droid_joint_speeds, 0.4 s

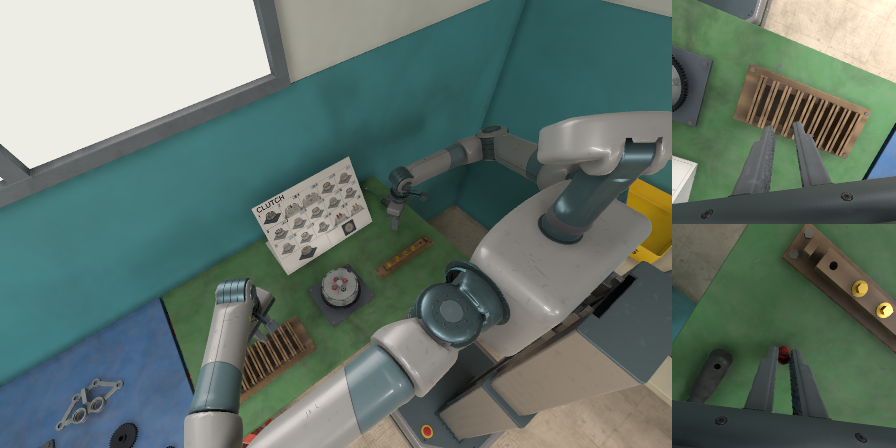R joints 65 29 -90 106 65 -84 49, 524 -101 35, -1 0 -100, -48 88 0, 16. L joints 97 94 -106 125 -96 83 -120, 380 527 198, 1 0 -100, -48 88 0, 25. Torso joints 816. Base. Camera -1 473 1065, 53 -30 -80, -57 -82 -8

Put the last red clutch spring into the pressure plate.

[0.17, -0.20, 0.03, 0.15, 0.16, -0.19, 0.13, 1.00, 0.00, 0.00, -0.01, 0.00, 0.00, -0.01, 0.00, 0.81, 0.003, 0.000, 0.000, 0.000]
